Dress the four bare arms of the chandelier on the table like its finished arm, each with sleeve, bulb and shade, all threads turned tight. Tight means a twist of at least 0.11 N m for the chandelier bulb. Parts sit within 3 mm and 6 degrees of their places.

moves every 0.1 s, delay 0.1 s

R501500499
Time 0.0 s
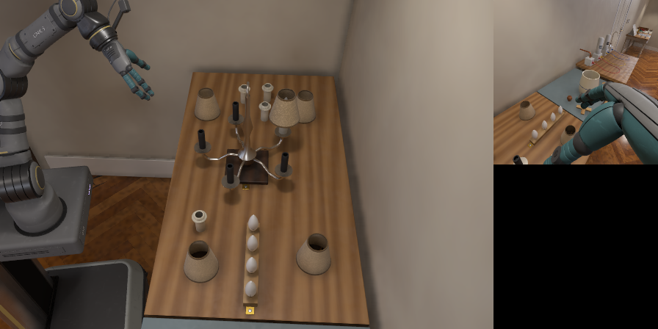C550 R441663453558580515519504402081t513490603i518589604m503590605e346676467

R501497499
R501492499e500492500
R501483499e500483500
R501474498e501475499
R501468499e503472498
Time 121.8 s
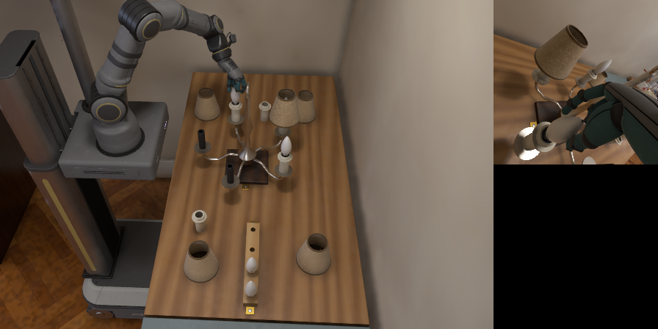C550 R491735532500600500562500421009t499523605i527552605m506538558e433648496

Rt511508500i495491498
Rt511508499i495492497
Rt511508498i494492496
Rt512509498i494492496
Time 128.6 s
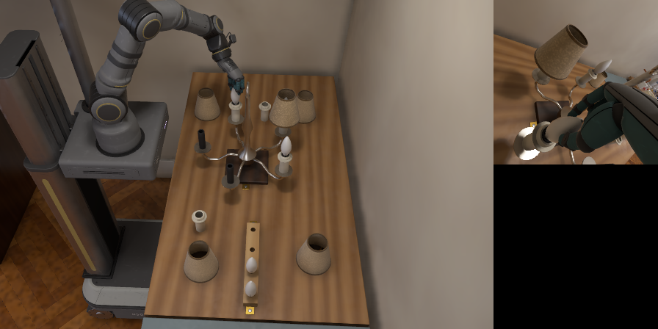C550 R491735532501600500562500422014t511520605i515553605m506538558e433648496

Rt502496499i498505500
Ri499505500
Rt496497500i504504500
R500500499t489500500i510500500
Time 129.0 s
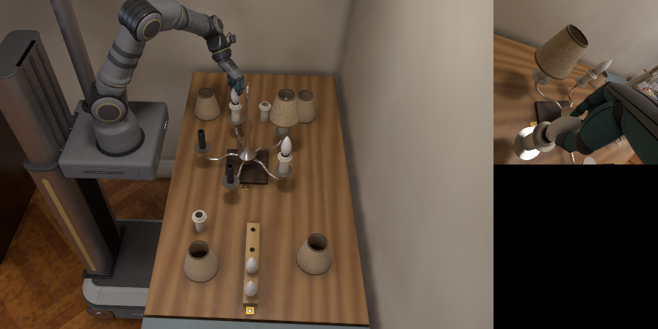C550 R491735533501600500562500422017t514518605i512557605m506538558e433649496

Rt485504500i514496500
Rt486507500i512494500
Rt494509500i505492499
Rt503512500i497489498
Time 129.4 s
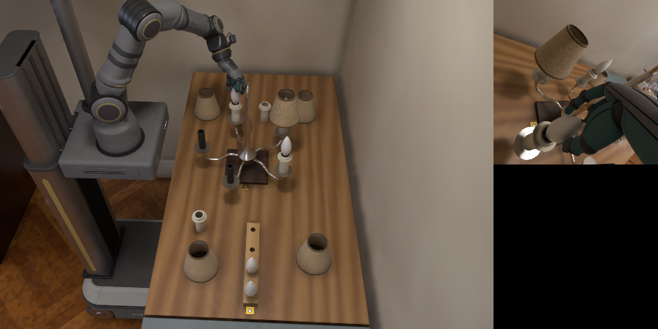C550 R491735533500600500562500422016t500518605i526556606m506538558e433649496

Rt509514499i493487497
Rt511509499
Rt511508499
Ri495491497
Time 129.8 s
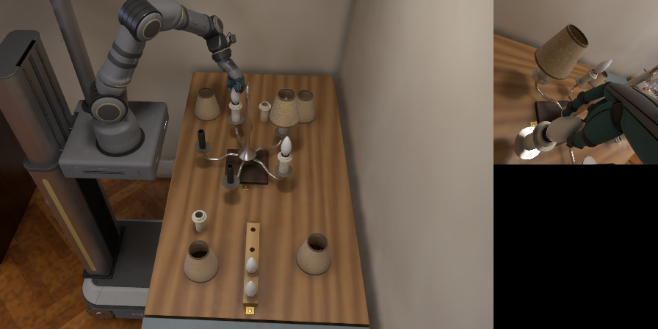C550 R491735533501600500562500422006t500525605i524550605m506538558e433648496

Rt511508498i494491496
Rt511509498i493491496
Rt512510497
Rt511511497i494490496
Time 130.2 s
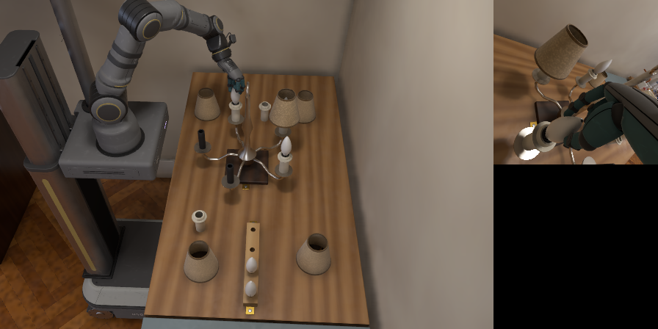C550 R491735532501600500562500422010t504522605i521552606m506538558e433648496

Rt511513497
Ri497489496
Rt504500500i498501500
Rt503498500i499504500
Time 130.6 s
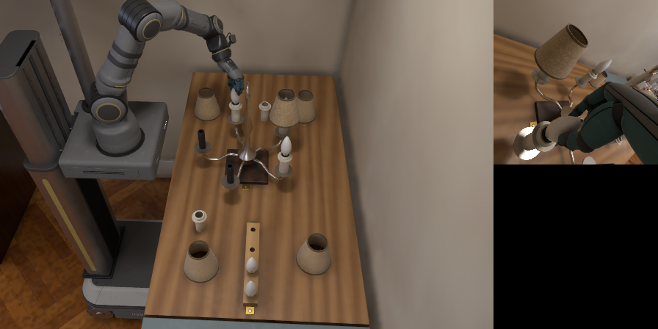C550 R491735532501600500562500422014t512520605i514554605m506538558e433648496

Rt502496499i499505500
R501501499t499497499i502504499
Rt492499500i507501500
Rt486503500i513497500
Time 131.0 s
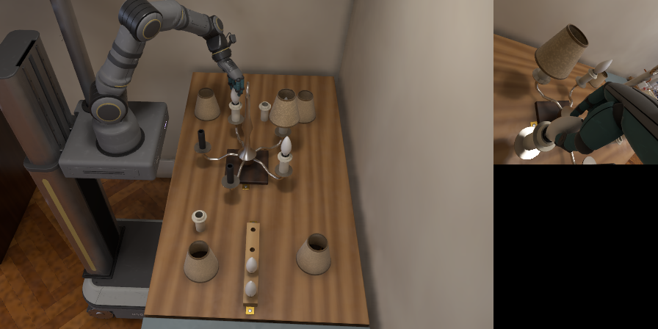C550 R491735533500600500562500422019t514517605i513558605m506538558e433649496

Rt485506500i514494500
Rt491507500i508493500
Rt499510500i500491499
Rt507513499i494488497
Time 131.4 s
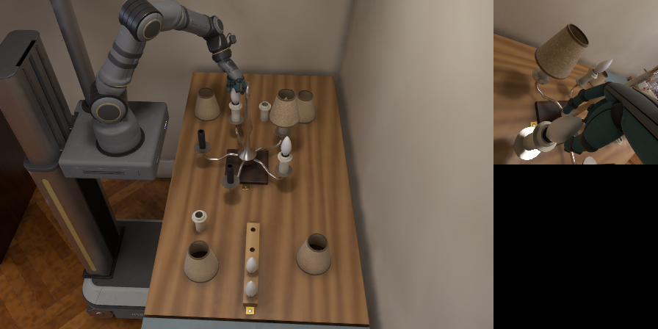C550 R491736532500600500562500422013t499520605i527554605m506538558e433649496

Rt509513498i493487496
Rt511509499i495491497
Ri495491497
Rt511508499i494492497
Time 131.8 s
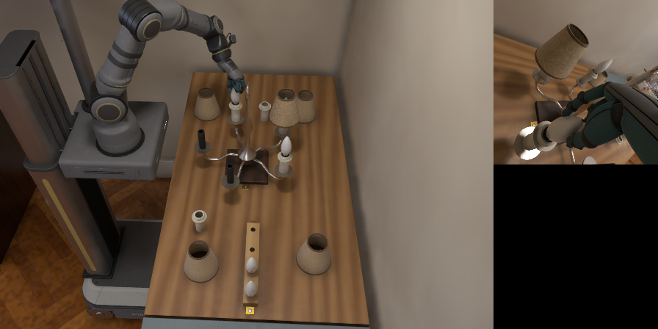C550 R491736533500600500562500422007t500525605i525549605m506538558e433649496

Rt511509498i493492496
Rt512510497i493491496
Rt512511497i494491496
Rt511513496i495490496
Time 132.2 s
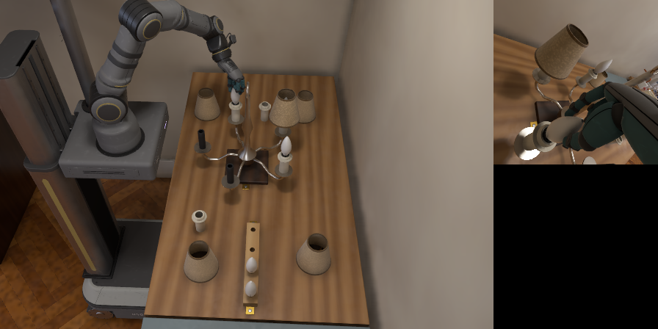C550 R491736532501600500562500422012t505521605i520552605m506538558e433649496

Rt510514497
Ri499489497
Rt503499500i499502500
Rt502496499i499505500
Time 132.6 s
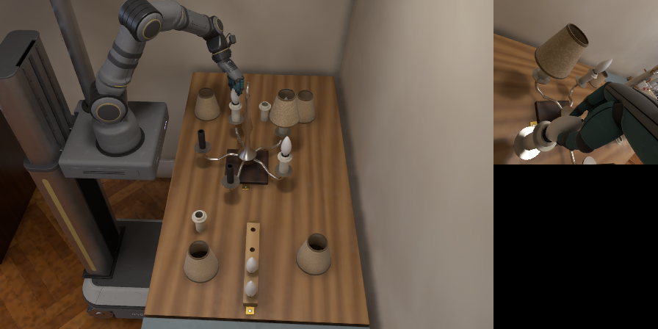C550 R491736532500600500562500422014t513519605i513554605m506538558e433649496

Rt500496500
Rt495498500i505503500
Rt488501500i511499500
Rt485505500i514495500
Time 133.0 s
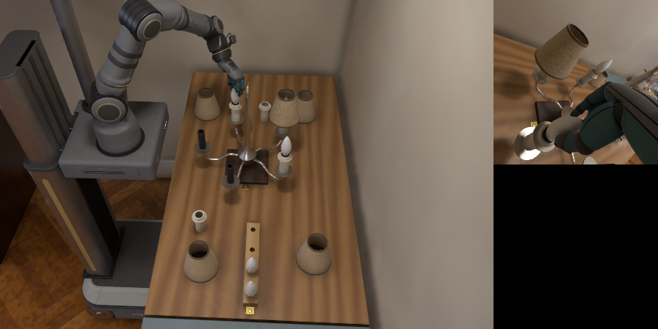C550 R491736532501600500562500422020t514516605i512558605m506538558e433649496

Rt488507500i511493500
Rt496509500i503492499
Rt505512499i497489498
Rt509514498i493487496
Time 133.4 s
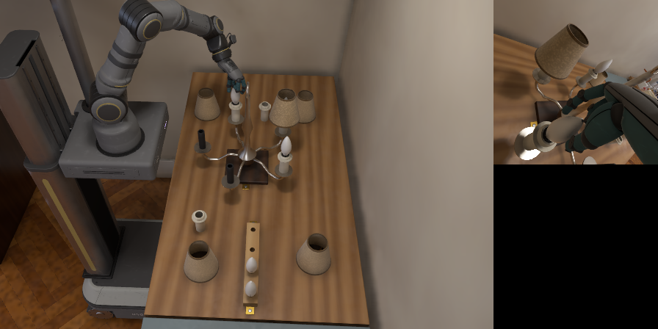C550 R491736532500600500562500421013t499520605i527554605m506538558e433649496

Rt510509499i494491497
Rt510508499
Rt511508499i494492497
Rt511509498
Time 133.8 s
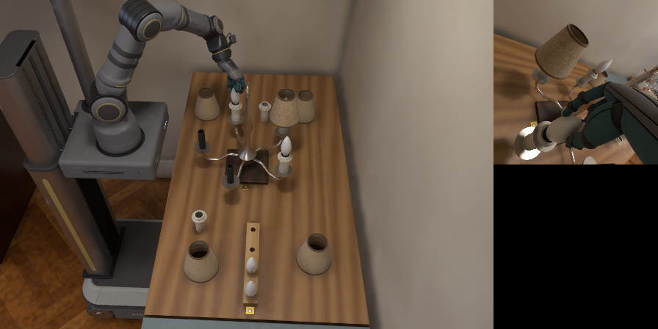C550 R491736532501600500562500422008t501524605i524550605m506538558e433649496

Rt512510497i494492496
Ri494491496
Rt511512497i494490496
Rt510513497
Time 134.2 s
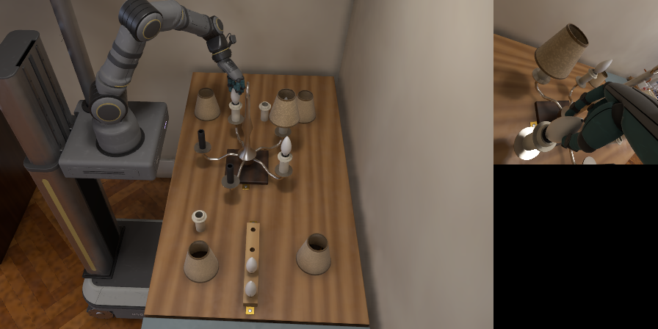C550 R491736532501600500562500422012t506521605i520552605m506538558e433649496

Ri498489497
Rt504500499i498502500
Rt502497499i498505500
Rt501496500i499505500
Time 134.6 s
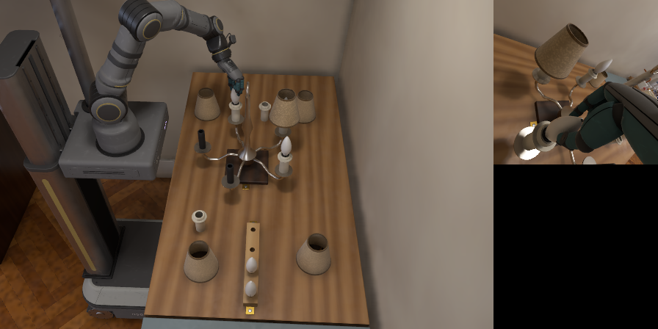C550 R491736532501600500562500422015t513519605i513554605m506538558e433649496

Rt497497500i502504500
Rt491500500i509500500
Rt486504500i514496500
Rt486506500i513494500
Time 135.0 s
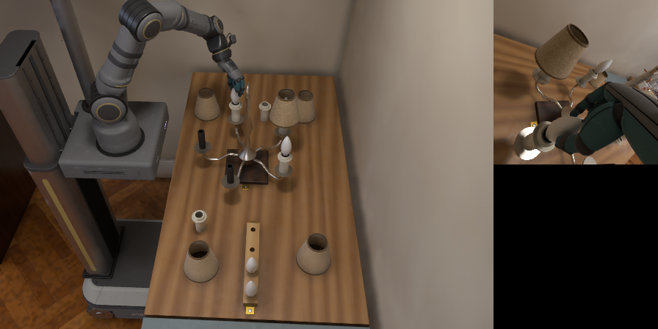C550 R491736532500600500562500422020t511516605i515559605m506538558e433649496

Rt493508500i507493499
Rt502511499i499490498
Rt508514499i494487497
Rt511510499i494489497
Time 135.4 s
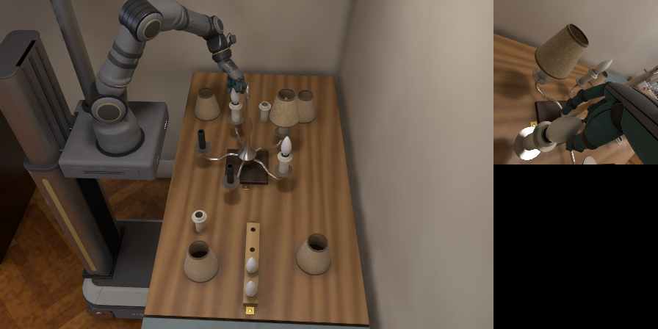C550 R491736532500600500562500421009t499523605i527551605m506538558e433649496

Ri494492497
Rt510508499
Rt511509499i494492497
Rt511509498i494492497
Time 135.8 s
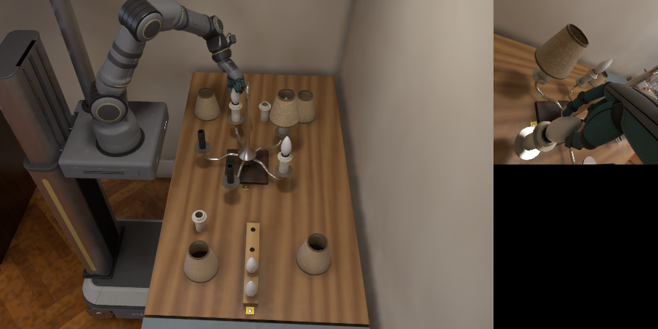C550 R491736532501600500562500422008t502524605i524549605m506538558e433649496

Rt512510497i494492496
Rt512511497i494491496
Rt512512497i494490496
R500500499t512513497i496490497
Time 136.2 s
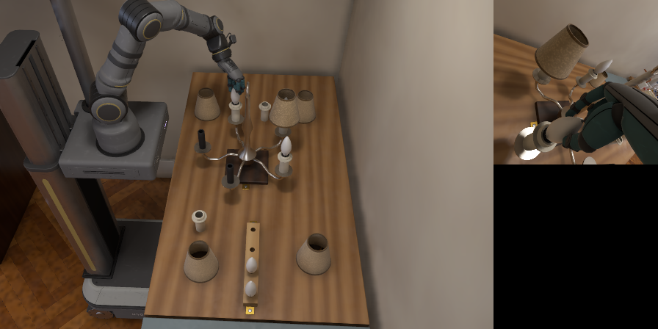C550 R491736532501600500562500422011t505521605i519552605m506538558e433649496

Rt508500500i496502500
Rt508498500i498504500
Rt507496500i498506500
Rt502497500i500504500
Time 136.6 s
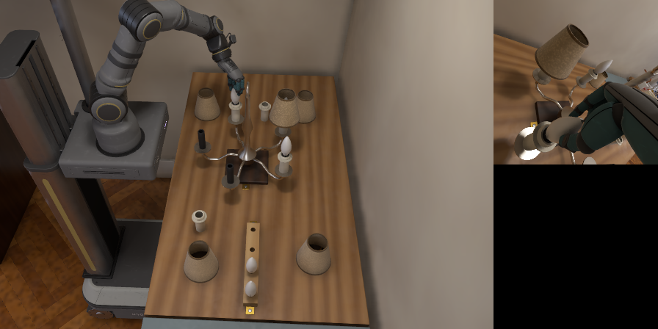C550 R491736532501600500562500422016t511519605i513555605m506538558e433649496

Rt494498500i506502500
Rt487502500i512498500
Rt485505500i514495500
Rt490507500i510493500
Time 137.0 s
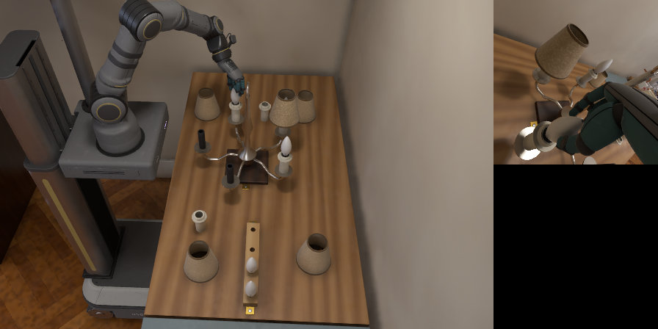C550 R491736532500600500562500422020t508516605i518559605m506538558e433649496

Rt498510500i502491499
Rt506513499i495488497
Rt509514498i493487496
Rt510509499i494491497
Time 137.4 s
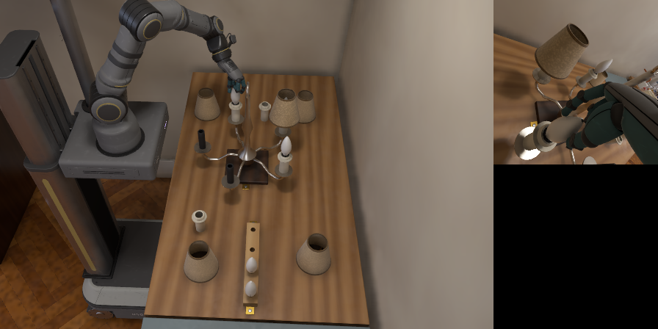C550 R491736533500600500562500421007t500524605i526550605m506538558e433649496

Rt511508499
Ri494492497
Rt512508498
Rt513509498i494492497
Rt514509498i494492497
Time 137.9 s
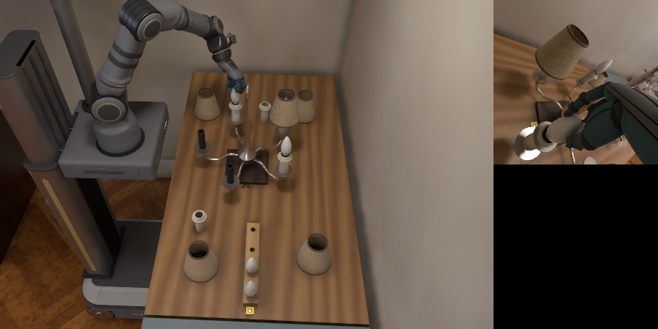C550 R491736533501600500562500422008t501524604i522550605m506538558e433649496

R500500499t515510498i494491497
hold
Rt515512498i497490497
Rt511509498i498492497
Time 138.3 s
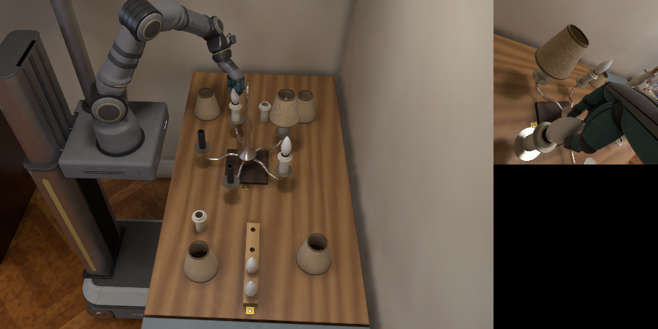C550 R491736532501600500562500422011t503521604i516552605m506538558e433649496

Rt510502500i498500499
Rt510495500i498506500
Rt510495500i499506500
Rt506496500
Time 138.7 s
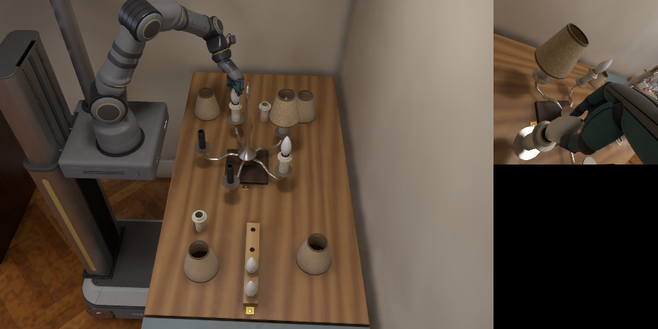C550 R491736532501600500562500422017t510518604i513556605m506538558e433649496

Rt501498500
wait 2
Rt500501500i500501500m500500501
Rt499502500i500502500m499500502
hold
Rt499504500i500496500m500499503
R500500499t499505500
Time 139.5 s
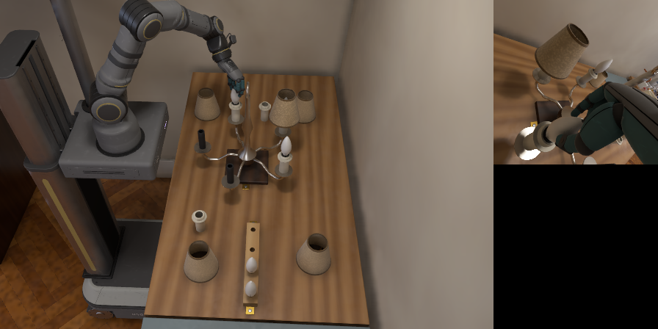C550 R491736532500600500562500421020t513517604i512561605m505538560e433649496

R500501500t500505500i500495500m500499502
Rt500499500i500495500
Ri500497500
Rt500508498i501493498
Rt502519495i503485495m500500498
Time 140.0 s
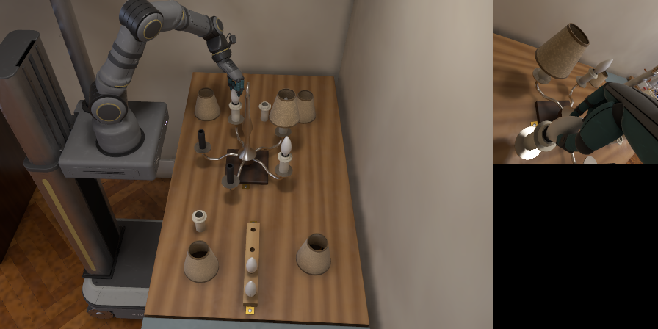C550 R491736533501600500562500421014t513519604i513555605m505536562e433649496

Rt502527491i504476490m500500497
R500500499500501500500
R501500499500506500500t502525492i502476490m500500497
R501500499500510500500m500500497
R501500499500513500500t503525492
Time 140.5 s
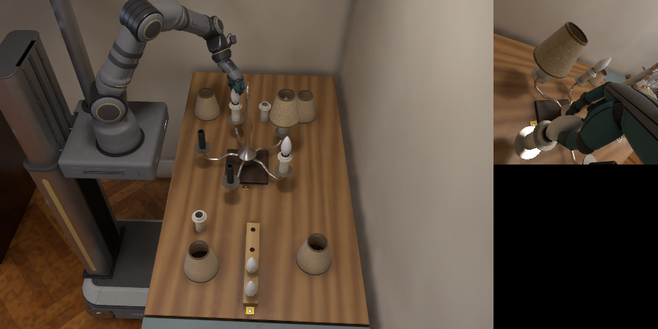C550 R491736532501600500560500420012t513521604i520553605m505537559e434649496

R500501499500515500500
R500501498500515500500t507525491m500500497
R499501498500515501500
R499501498500516501500
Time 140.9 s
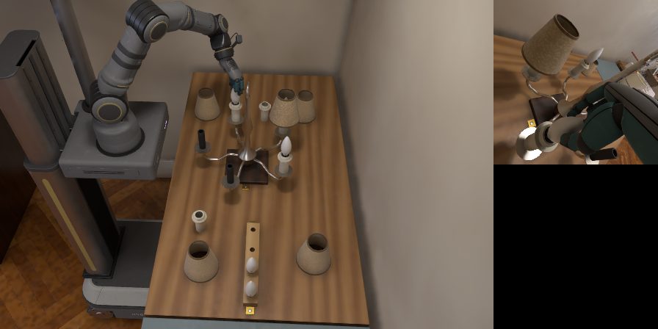C550 R491736533501600500545500411012t509521604i517553605m505537556e436651498

R499501498500516500500t510525491i500478490m500501498
R499501498500516500500
R499500498500514500500t512525491
R498501498500510501500
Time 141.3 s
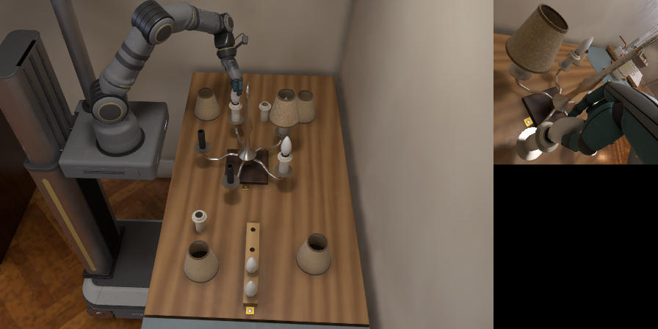C550 R491736533501600500529500404012t507521604i516553605m505538553e439653500

Rt516526491i501479491
hold
hold
Rt516526490i498477489
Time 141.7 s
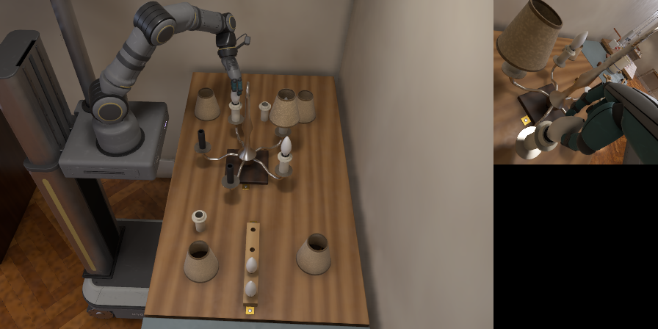C550 R491736533501600500523500403011t509522604i520552605m505538553e440654500

hold
hold
R498500498t512524492i501479491
R498499498t508511498i501491497
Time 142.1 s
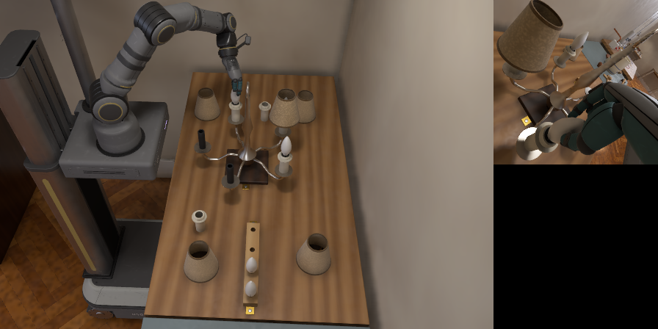C550 R491736533501600500524500403012t508521604i515553605m505538553e440654500

R498495499t500501500i502500500
R499490499t500500499i503501501
R499477499t500499499i501501500
R500466500500500498500t500498500i501502500
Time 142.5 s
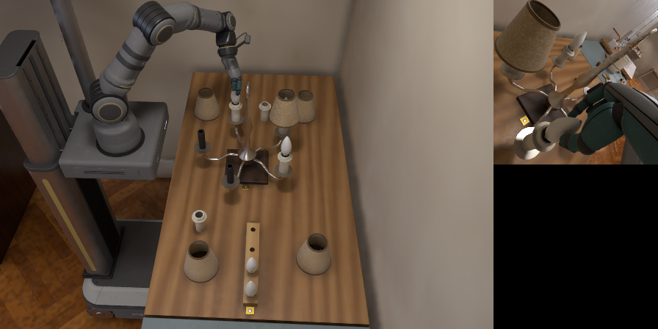C550 R491734532500600500523500403014t509520604i515555605m505538553e440654500

R507462503501498494500t500495500i501505500m500500501
R515465507503496490500t502492501i500511501m500499505
R528474514504495486500t503494500i498509500m500500505
R539484520505494482500i497507500m500500505
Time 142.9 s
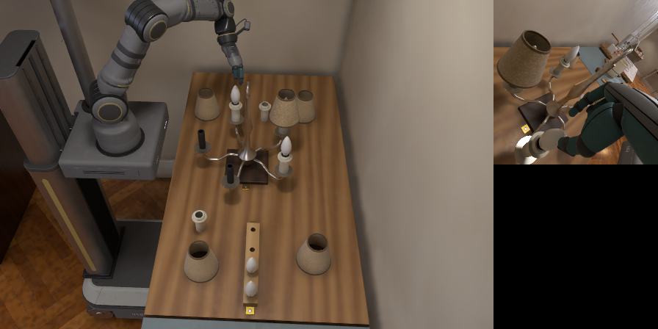C550 R493724534506600501525500403020t509516604i516559605m505537554e436651499

R547500524506493480500t502499500m500500505
R550513525507492479500
R549527523508492479500i499501500
R547536521508491479500
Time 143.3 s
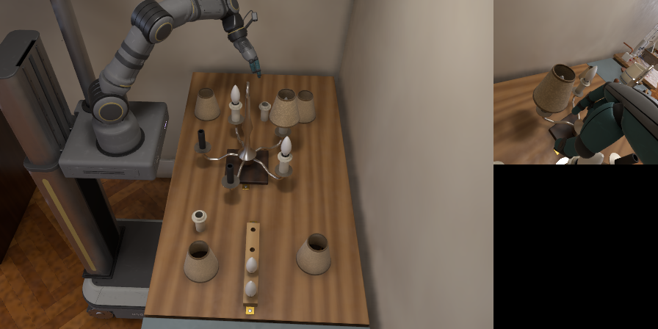C550 R510722542529595510533500406027t512512604i513566605m505537561e439654502

R544544519509490479500m500500501
R542548518509489479500
R540552516510489480500
R539553515511488481500
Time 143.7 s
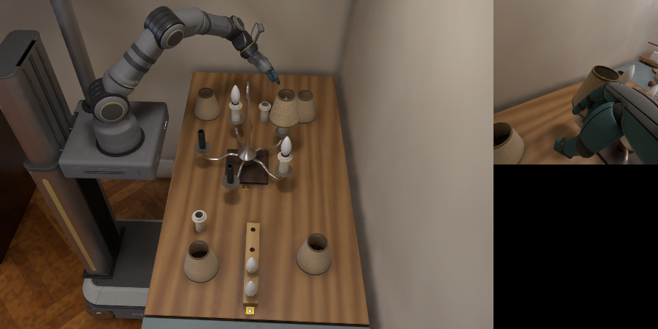C550 R525736549549584522543499410027t512512604i513566605m505537562e445661506

R538553513511488482500
R536551512511487483500
R531546511510488485500
R527539510509490487500
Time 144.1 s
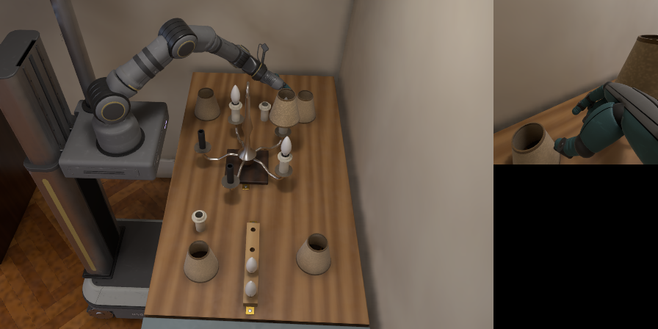C550 R539753555561569539555499416027t512512604i513566605m505537562e452672511

R519527508508492490500
R513518505506495493500
R506508502
hold
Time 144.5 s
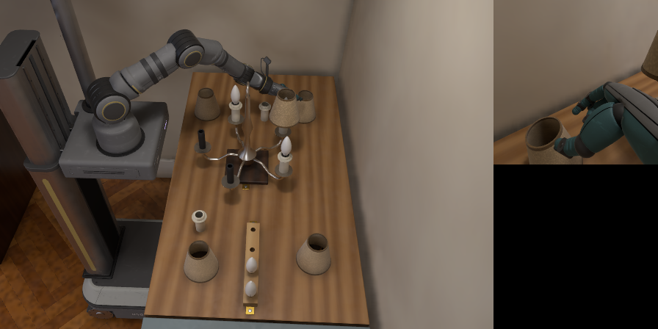C550 R545761558564559549561500421027t512512604i513566605m505537562e456683514

hold
R500500499
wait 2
Rt500499500i500501500
Rt500495501i501507501m499500510
Rt500487501i503513501m499508527
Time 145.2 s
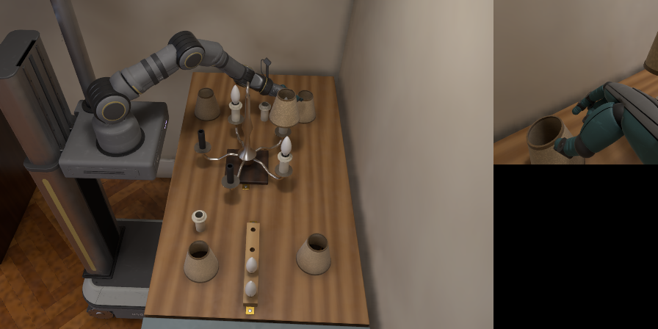C550 R546762558564558550562500421027t512512604i513567605m505537562e456684514

Rt500481499i504519499m498532540
R500499499500499500500t501482498i502516498m499551533
Ri503510498m499546517
Rm500524503
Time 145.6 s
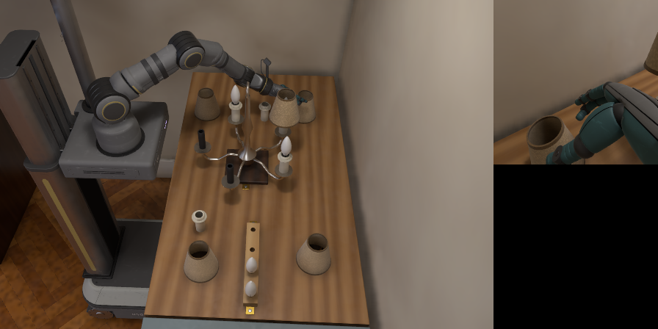C550 R545762558564558550562500422074t513493604i516587605m503572605e456684514

Rm500510499
hold
R503502501t500508501i500497501m500497500
R512510508t500510501i500495501m500495500
